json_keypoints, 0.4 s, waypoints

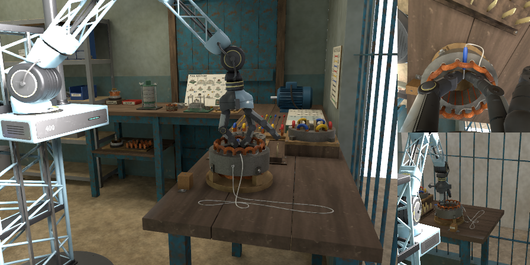R 727 259 125, 7 2 -100, 91 40 8, 3, tips 0 -15 176, 30 125 157, 0 12 178, -30 124 157. Base. Camera 1075 -780 406, -42 88 -22, 90 43 -3
{"arm": {"points": [717.9, 256.7, 244.9, 716.1, 254.4, 124.3, 737.3, 263.7, 126.1], "thumb": [0.0, -14.5, 175.9], "index": [30.3, 125.1, 156.7], "middle": [0.0, 12.1, 178.3], "ring": [-30.3, 124.2, 156.9]}, "base": [0.0, 0.0, 0.000]}

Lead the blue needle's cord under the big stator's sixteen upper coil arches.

{"arm": {"points": [719.9, 250.9, 245.7, 719.4, 249.1, 125.3, 738.2, 257.3, 126.8], "thumb": [0.0, -9.9, 174.3], "index": [30.3, 123.1, 158.7], "middle": [0.0, 4.0, 175.0], "ring": [-30.3, 122.2, 158.9]}, "base": [-0.4, 0.0, 0.001]}
